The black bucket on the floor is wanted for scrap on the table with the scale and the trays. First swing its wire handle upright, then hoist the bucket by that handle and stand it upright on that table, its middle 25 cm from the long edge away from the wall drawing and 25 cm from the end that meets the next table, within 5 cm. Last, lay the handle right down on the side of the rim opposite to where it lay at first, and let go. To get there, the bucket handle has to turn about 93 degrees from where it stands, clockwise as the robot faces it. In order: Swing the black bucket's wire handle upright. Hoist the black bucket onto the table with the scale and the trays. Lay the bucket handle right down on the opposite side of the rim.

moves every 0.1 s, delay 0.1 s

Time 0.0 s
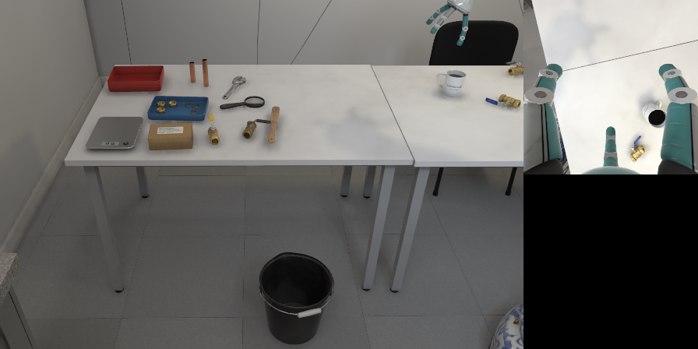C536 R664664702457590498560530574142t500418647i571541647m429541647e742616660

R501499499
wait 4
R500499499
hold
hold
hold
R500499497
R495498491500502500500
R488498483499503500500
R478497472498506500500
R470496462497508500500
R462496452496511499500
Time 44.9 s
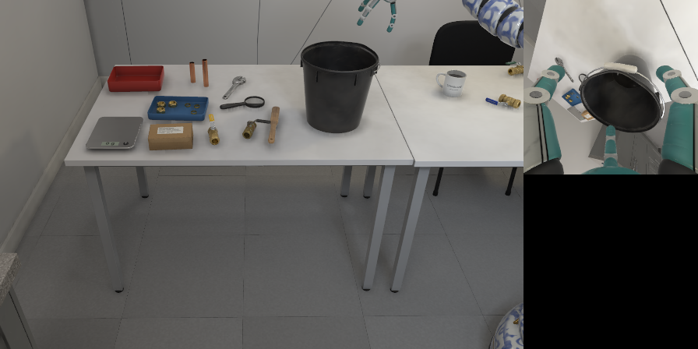C536 R599655705464593510530522407141t500422647i567539647m432539647e665613651

hold
hold
R501498498
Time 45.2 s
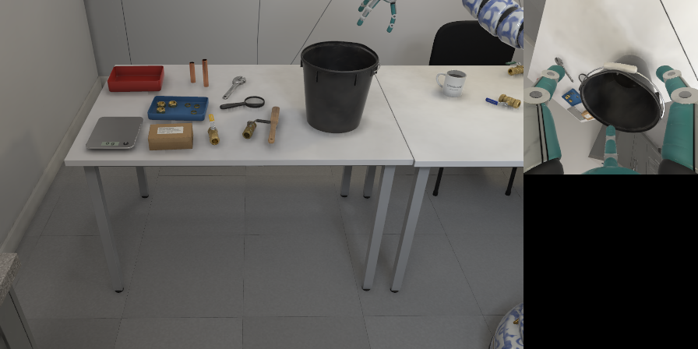C536 R599655704464593510530522407141t500422647i567539647m432539647e665613651

done
